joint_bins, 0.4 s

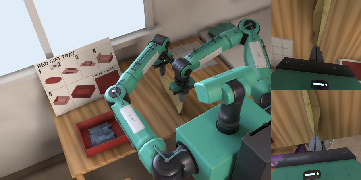R joints 108 31 -96 125 105 -84 99, 416 -71 879, -1 0 -100, -13 -99 0, 2. L joints 92 1 -81 69 88 -99 -118, 628 -98 878, 0 -1 -100, 11 99 -1, 2. Torso joints 454. Base. Camera -402 554 2040, 63 -29 -72, -51 -86 -9

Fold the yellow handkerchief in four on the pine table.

118 112 122 121 116 135 136 0 119 141 125 141 122 133 126 0 128 128 128 128
